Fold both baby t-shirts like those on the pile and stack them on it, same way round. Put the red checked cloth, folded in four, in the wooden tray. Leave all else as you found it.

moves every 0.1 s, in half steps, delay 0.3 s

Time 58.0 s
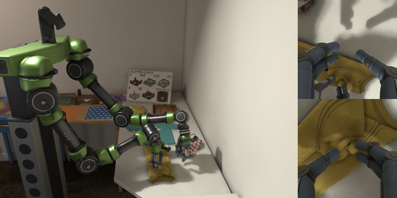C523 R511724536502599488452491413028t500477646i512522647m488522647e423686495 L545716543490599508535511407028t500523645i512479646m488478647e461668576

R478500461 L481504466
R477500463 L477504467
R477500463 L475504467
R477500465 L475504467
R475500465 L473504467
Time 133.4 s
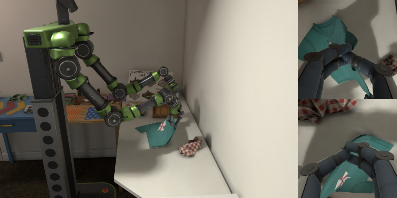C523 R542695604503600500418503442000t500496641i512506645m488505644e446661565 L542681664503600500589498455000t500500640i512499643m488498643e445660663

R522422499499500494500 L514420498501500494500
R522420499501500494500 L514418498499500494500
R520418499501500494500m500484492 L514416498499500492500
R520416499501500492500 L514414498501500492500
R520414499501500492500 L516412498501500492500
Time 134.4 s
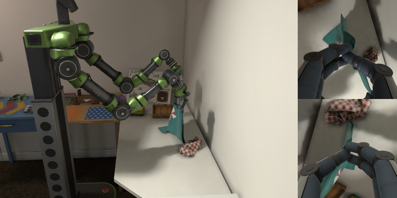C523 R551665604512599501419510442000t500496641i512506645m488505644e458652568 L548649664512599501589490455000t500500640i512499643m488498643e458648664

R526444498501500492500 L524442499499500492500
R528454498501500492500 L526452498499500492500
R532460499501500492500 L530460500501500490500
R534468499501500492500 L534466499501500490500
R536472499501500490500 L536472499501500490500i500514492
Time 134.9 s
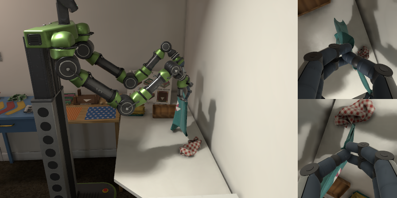C523 R556651604517599501420514442000t500496641i512506645m488505644e464645570 L553635664516599501588486455000t500500640i512499643m488498643e465640665

R534478499501500490500 L534478499501500492500
R530480498501500492500 L532480499501500492500
R520488499
L510492499
R502496500
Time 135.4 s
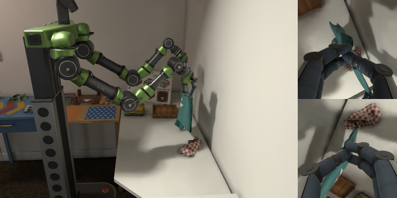C523 R564645604522597501421519442000t500496641i512506645m488505644e468640571 L561628664522598501587481455000t500500640i512499643m488498643e469635665

hold
hold
hold
hold
hold
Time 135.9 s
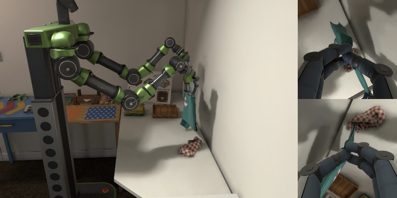C523 R567643605524597501421521442000t500496641i512506645m488505644e469639571 L564627664524597501587479455000t500500640i512499643m488498643e470633665

hold
hold
hold
hold
hold
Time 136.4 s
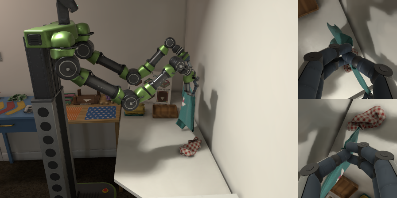C523 R567643605524597501421521442000t500496641i512506645m488505644e469639571 L564627664524597501587479455000t500500640i512499643m488498643e470633665

hold
hold
Rt500518489
hold
hold
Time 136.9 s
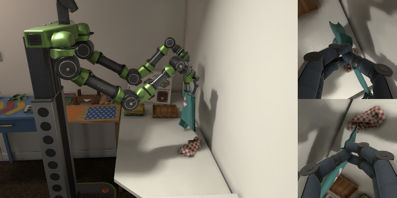C523 R567643605524597501421521442000t500496641i512506645m488505644e469639571 L564627664524597501587479455000t500500640i512499643m488498643e470633665

hold
hold
hold
hold
hold
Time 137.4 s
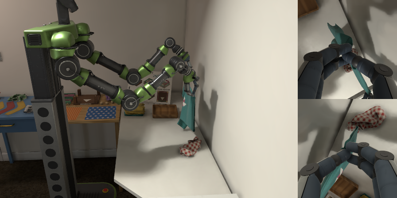C523 R567643605524597501421521442000t500496641i512506645m488505644e469639571 L564627664524597501587479455000t500500640i512499643m488498643e470633665

hold
hold
hold
hold
hold
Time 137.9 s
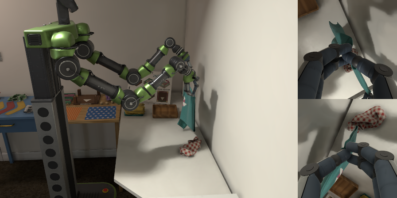C523 R567643605524597501421521442000t500496641i512506645m488505644e469639571 L564627664524597501587479455000t500500640i512499643m488498643e470633665

hold
hold
hold
hold
hold
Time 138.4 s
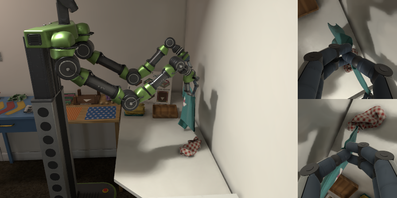C523 R567643605524597501421521442000t500496641i512506645m488505644e469639571 L564627664524597501587479455000t500500640i512499643m488498643e470633665

hold
hold
hold
hold
hold
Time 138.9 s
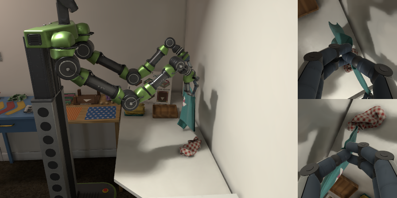C523 R567643605524597501421521442000t500496641i512506645m488505644e469639571 L564627664524597501587479455000t500500640i512499643m488498643e470633665

hold
hold
hold
R493506497 L494504499500500502500
R488514498500502502500 L488512498
R481520497501502504500 L482520499501500504500
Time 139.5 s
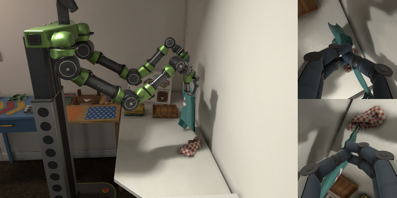C523 R567643605524597501421521442000t500496641i512506645m488505644e469639571 L564627664524597501587479455000t500500640i512499643m488498643e470633665

R477524497499502506500 L475524497501500506500
R471524496499500506500 L471524496
R467524495499500506500 L465524495499500506500
R459520494 L457520496499500506500
R452518493501500506500 L451518495
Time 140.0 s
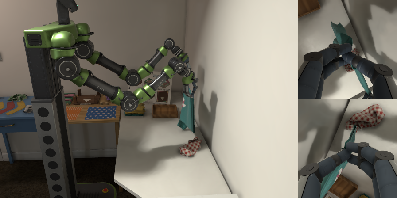C523 R565646604523597501420519443000t500496641i512506645m488505644e468641571 L562630664522597501587481455000t500500640i512499643m488498643e469635665

R446518491 L447518493501500506500
R444520492499500506500 L445520494
R444524492 L442524492501500506500
R444528492499498504500 L442526492
R444530492501498504500 L442528492499500504500
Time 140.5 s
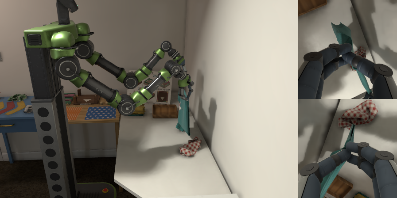C523 R557650603519598501419516443000t500496641i512506645m488505644e463646569 L554634663519598501588484455000t500500640i512499643m488498643e464641664

R442532492501498504500 L442530490499500504500
R444532492499498504500 L442534490
R444534492499498504500 L442534492501500504500
R446534491499498504500 L444534492501500504500
R448536491 L447536493501500504500
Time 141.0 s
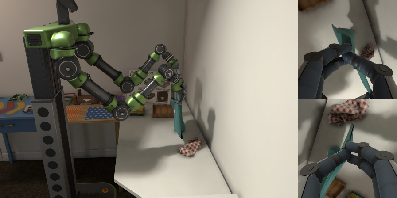C523 R546656602516599501420514442000t500496641i512506645m488505644e456654568 L542640662516599501588486455000t500500640i512499643m488498643e458649664

R451536493501498504500 L449536493499500504500
R452538493 L451536493
R455536494501498504500 L452536493501500504500
R457536494 L457536494
R461534493499500504500 L459534494501500504500
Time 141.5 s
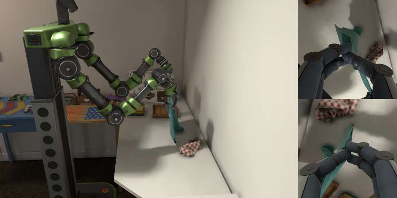C523 R536664600514599500420512441000t500496641i512506645m488505644e447661566 L532647660514599501588488455000t500500640i512499643m488498643e449657662

R463532493 L463532495
R467530495 L465530495
R471528496500498502500 L469528496
R475524497 L473524496500500502500
R479520497 L477520497
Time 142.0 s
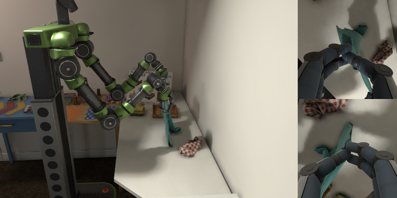C523 R527671599512599500420510441000t500496641i512506645m488505644e440666563 L523655659512599501589490455000t500500640i512499643m488498643e441663662

R486514498
hold
L496500499
hold
hold
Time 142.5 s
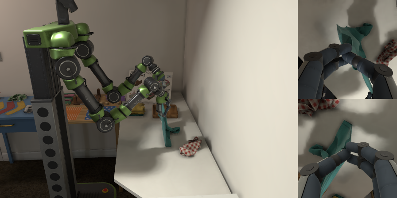C523 R523676599511599501420509440000t500496641i512506645m488505644e434668561 L518660659510599501589491455000t500500640i512499643m488498643e435666661

hold
hold
hold
hold
R498498498
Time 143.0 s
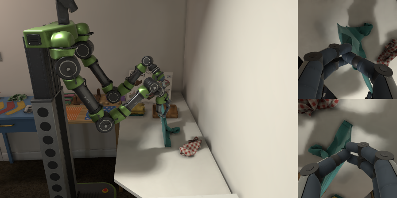C523 R522676599511599501420509440000t500496641i512506645m488505644e434669561 L518660659510599501589491455000t500500640i512499643m488498643e435666661

hold
hold
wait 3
R492506499 L490508497
R484512498 L479518497500502500500
R475522497500498502500 L469528496500502502500
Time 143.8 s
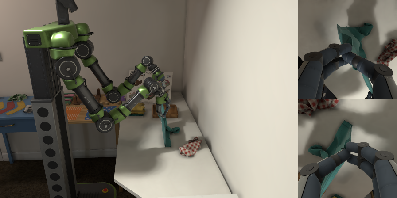C523 R522676599511599501420509440000t500496641i512506645m488505644e434669561 L518660659510599501589491455000t500500640i512499643m488498643e435666661

R469526496 L463534495
R465532495499498504500 L457540494499500504500
R463536495 L452544493
R459540494499498504500 L447550493499502504500
R457544494 L445554494
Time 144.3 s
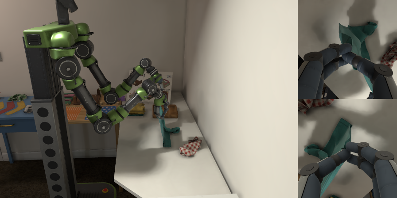C523 R519680598510599501421508439000t500496641i512506645m488505644e431670560 L513665658510600501588492454000t500500640i512499643m488498643e430669661

R452546493501496504500 L441558494501502504500
R451550493 L436560493501502504500
R449550493501496504500 L434562491501502504500
R449554493 L430564492499502506500
R447556493499498504500 L430566492
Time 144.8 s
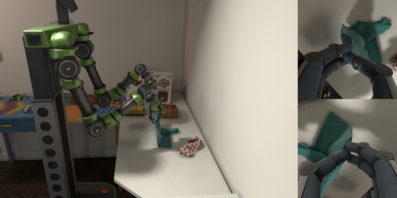C523 R511689597508600500422506438000t500496641i512506645m488505644e422673557 L503676657507600500588494453000t500500640i512499643m488498643e417673660

R447556493499498506500 L428566492499502506500m500515492
R447556493499496506500 L428566492501504504500
R447556493501496506500 L426566492501504506500
R449556493 L428568492
R449556493501498504500 L428566494501502504500
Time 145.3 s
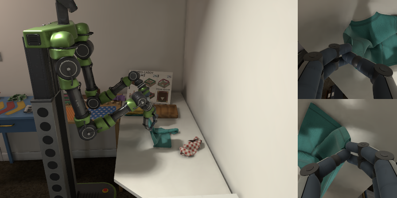C523 R500700596505600500423503437000t500496641i512506645m488505644e411676553 L489689655504600500588497452000t500500640i512499643m488498643e399677658

R449556493499496504500 L432566493501504504500
R449554493499496504500 L435564495499504506500
R451550495501496506500 L439564495
R453548495501496506500 L441562494499504506500
R455544494501496506500 L445558496
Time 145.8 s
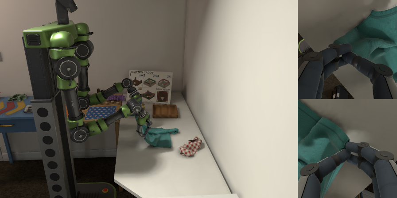C523 R490711595501600500424501435000t500496641i512506645m488505644e401677549 L475702654500600500587500450000t500500640i512499643m488498643e380677656

R457540494499496506500 L449554495501504504500
R461536495 L455550496501502504500
R465532495501498504500 L459546496501502504500
R467528497501498504500 L463540497
R473524498501498504500 L469532498500502502500
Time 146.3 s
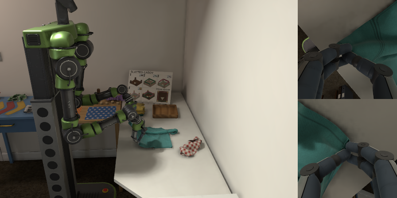C523 R481721594497600500426498433000t500496641i512506645m488505644e393677545 L464715653497600500585503448000t500500640i512499643m488498643e367674655

R482516499 L478520499
L490510499
L496504499
hold
hold
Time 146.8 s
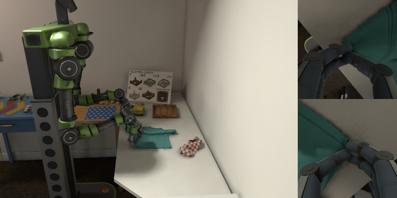C523 R476726593495600500427496432000t500496641i512506645m488505644e389677543 L458722653495600500585504447000t500500640i512499643m488498643e360672655

hold
R496502501496500501500 L494508499502500502500
R494504501492498501500 L490516499505500505500
R494508501488498504500 L488522498509500507500
R494508501488500504500t500518490m500485492 L488522498509500507500
R494506499492500503500t500512494i500487494m500490495 L488516500t500491495i500509495m500510495
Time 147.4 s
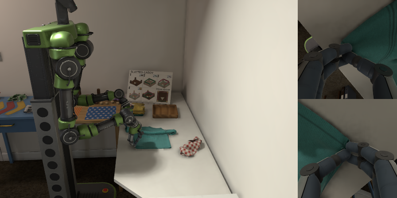C523 R475726593495600499427496432000t500496641i512506645m488505644e389677543 L458722653495600500585504447000t500500640i512499643m488498643e360672655

R492502497t500500501i500498499m500501500 L488508504t500504502i500497500m500498500
R491498493t500491504i500506501m500507502 L490502503t500513506i500489503m500490503
R491496491t500487505i500509502m500511503 L491498505t500514506i500489503m500489503
R491496491t500485504i500510501m500511502 L491498505t500514504i500489502m500489502
R491498493t500492502i500506501m500507501 L491498505t500507501i500494501m500494501
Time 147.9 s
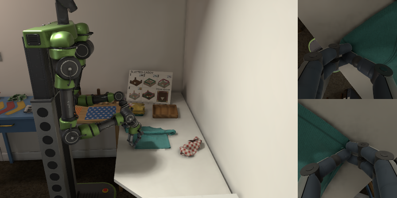C523 R474728593493599493427490432000t500496641i512507645m488505644e390677543 L455726653491599505584510447000t500501640i512498644m488498644e359672656

R491498493t500495500i500505500m500505500 L491498505t500506500i500494500m500494500
R491498493t500497500i500504500m500503500 L491498505
R484498490m500503500 L483498506t500504500i500495500m500495500
R478498489t500497500i500504500m500504500 L475500508t500504500i500496500m500495500
R474500490m500503500 L469502508i500496500
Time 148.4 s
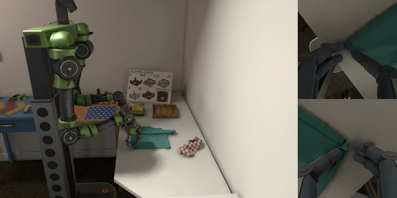C523 R473727592492599493428490432018t500482646i512516646m488517647e389677542 L454726654491599505584510447014t500516645i512485646m488485647e358671655

R472500490t500496500i500503500m500503500 L465502509t500504500i500496500m500496500
R470500490m500502500 L465502509
R472498490t500499500i500501500m500501500 L469500506t500501500i500499500m500499500
R489486495502500498500 L490486501500502498500
R506474501503500495500m500499500 L514468496497506496500i500499500
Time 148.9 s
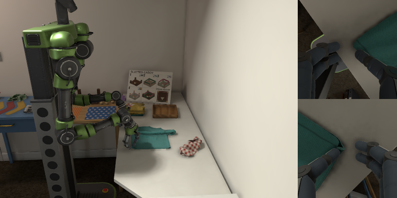C523 R469727590493599493428490432026t500478646i512521646m488521647e385676540 L449726655491599505584510447026t500522645i512479646m488479646e353669654

R521464507505500493500t500505498i500498499m500497499 L533454491495510493500t500496499i500503499m500503499
R528458510505500493500t500503500i500497500m500497500 L541448490495510493500t500497500i500503500m500503500
R530456510507500493500t500505498i500497499m500496499 L543448488495510493500t500496499m500503500
R528454510507500493500t500502501i500498501m500498501 L543446488495510493500t500490497i500507498m500508498
R528454510507500493500t500503499i500498500m500498499 L543446488495512493500t500499500i500501500m500501500
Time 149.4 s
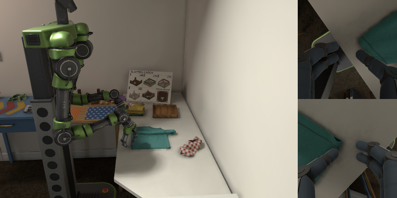C523 R467724589495600495427492432027t500477646i512522646m488522647e383676539 L448723656493600504583508445028t500523645i512478646m488478646e352669652

R530458510505500493500t500507498i500495499m500494498 L543448490495512493500t500494499i500504499m500505499
R534470509t500501500i500499500m500498500 L546464494495512495500t500503502i500499501m500499501
R539484507t500504499i500497499m500496499 L550480497497510496500t500499500i500501500m500501500
R547496505502502500500t500498501i500501500m500502501 L561496499498512498500t500503501i500500501m500499501
R555500504t500503499i500497499m500498499 L569502500500512500500t500499500m500501500
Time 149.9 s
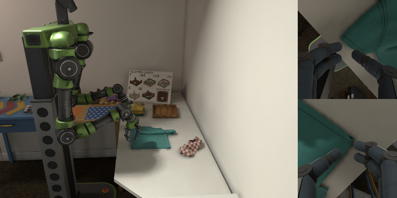C523 R474715591499600499427499432017t500483644i512518646m488517646e386676541 L457712653498600501579502439016t500516644i512483645m488483646e360672654

R563502505500504500500t500498501i500501501m500501501 L577504499500514500500t500501501i500501501m500500501
R569502504500504500500t500504499i500497499m500497499 L583504500500516500500t500497499i500502499m500502499
R574502506500504500500t500498501i500502501m500502501 L589504499500518500500t500499500i500502500m500501500
R577502505500504500500t500505499i500496499m500496499 L593504501500518500500t500496499i500503499m500503499
R580502507500504498500t500499501i500499501m500499501 L597504500500518498500t500499501i500502501m500502501
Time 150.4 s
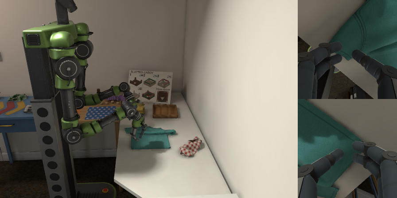C523 R484714593500600500426500432013t500485644i512516645m488515645e394677546 L470710653500600500573500432016t500516645i512483646m488484646e374676655

R582502507500504498500t500502500i500498500m500498500 L599504500500520498500t500497499i500502499m500502499
R582502507500504498500t500509497i500493498m500493498 L599504500500520498500t500490496i500508497m500508497
R582502507500504500500t500499501i500499501m500500501 L599504500500520500500t500499500i500501500m500501500
R579502505500504500500t500503499i500497499m500497499 L595504501500518500500t500496499i500504499m500504499
R576502505500504500500t500497503i500501502m500501502 L591504501500518500500t500504503i500498502m500498502
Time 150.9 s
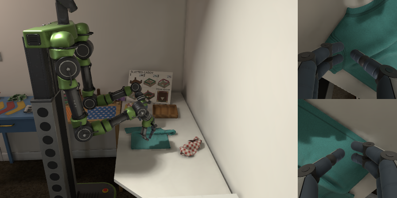C523 R499714594500600500425500434010t500487644i512514646m488513646e408677551 L489712653500600500564500423010t500514645i512486646m488487646e394677658

R569500504500504498500t500501500i500499500m500499500 L585502500500516498500t500500501i500500501m500500501
R563500505500504498500t500506498i500496499m500496499 L579502499500516498500t500494498i500504499m500504499
R557500504t500501500i500499500m500499500 L569502500500514498500t500499500i500500501m500500501
R547500503t500504499i500497499m500496499 L557502500500512498500t500495498i500504498m500504498
R531500502500502500500t500496502i500500501m500501501 L538500499t500503502i500499501m500499501
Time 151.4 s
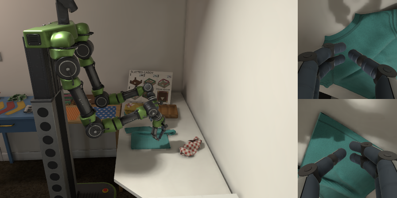C523 R516715596499600500423499437005t500489645i512512646m488511646e422674556 L508713653499600500554500416005t500511645i512489646m488489646e415674660

Ri500500501 Lt500504502m500499501
Rm500502501
hold
hold
R498508498 L498510500500502500500
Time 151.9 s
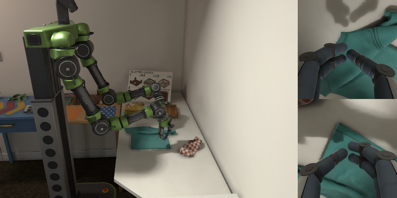C523 R525716596499600500422499438001t500491645i512510646m488509646e430671558 L519713653500600499547500412000t500508644i512491646m488491646e426670661

R496520499 L500524502502502502500
R494532499 L501538504502504502500
R492538499498500502500 L501546504504504501500
R490542499 L500550502504506499500
R490542497 L500550502504506499500
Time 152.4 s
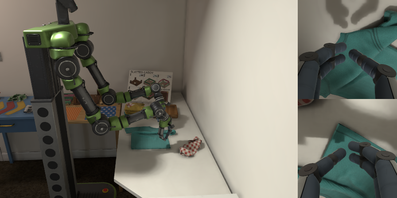C523 R525717596500600500422499438003t500489645i512510647m488509646e430671558 L519715653500600500547500412004t500511645i512490646m488490647e426670661

R490540497 L500546502504506501500
R492534497498502500500 L500540502
R494524499 L500526500
hold
R496504501500500500500
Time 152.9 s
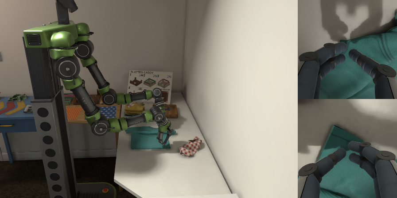C523 R523725596499600499422498438003t500489645i512510647m488510646e428671558 L520725654499600502543503410004t500511645i512490646m488490647e427670661

hold
L498498500
hold
hold
R500500498 L498502500
